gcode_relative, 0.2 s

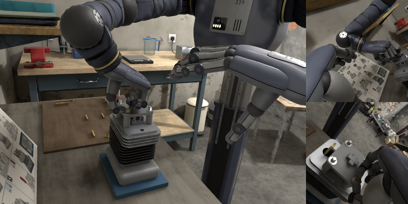R 544 -22 1056, -1 0 -100, -97 25 1, 2, tips 18 35 105, 18 60 106, 6 43 70, -9 40 62, -21 39 57. L 594 197 1165, 3 -65 -76, -4 76 -65, 96, tips 15 12 123, 21 -106 124, 4 -107 125, -13 -107 121, -28 -103 103. Base. Camera 895 335 1286, -72 -58 -36, -65 76 7

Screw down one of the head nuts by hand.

T1 G91 G1 X1.2 Y-0.4 Z-0.2 A-0.1 B-0.3 C-20.6 S0.3
T1 M100 (middle) 0.2 0.0 -2.7
T1 M100 (ring) 0.0 0.0 -1.6
T1 M100 (little) -0.5 0.1 -1.2
